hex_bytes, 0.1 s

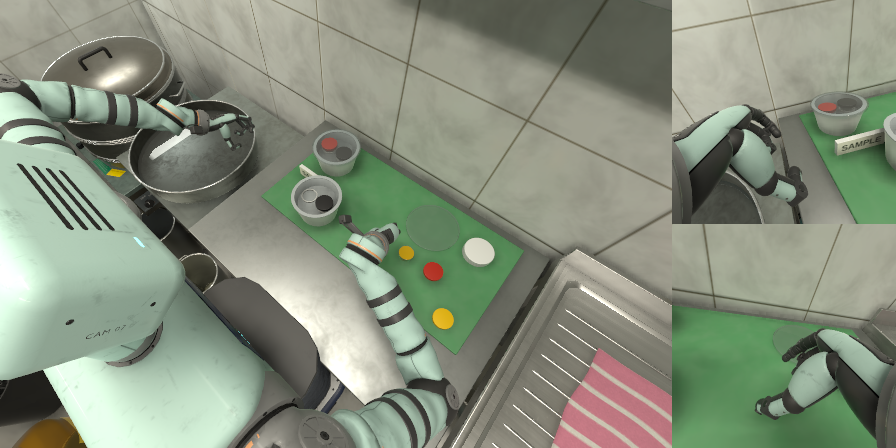R 90 706 373, -19 86 47, 93 1 36, 39, tips 13 4 105, 13 74 105, 5 36 62. L -274 652 650, 56 80 -22, -52 14 -84, 29, tips 13 -11 91, 13 -68 92, 5 -37 63. Base. Camera 803, -2 87 49, 100 3 0

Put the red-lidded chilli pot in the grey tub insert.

7158AC7C07AC800893842800800800800800800800800800800800800800800800A36800800800800800800800800800800800800
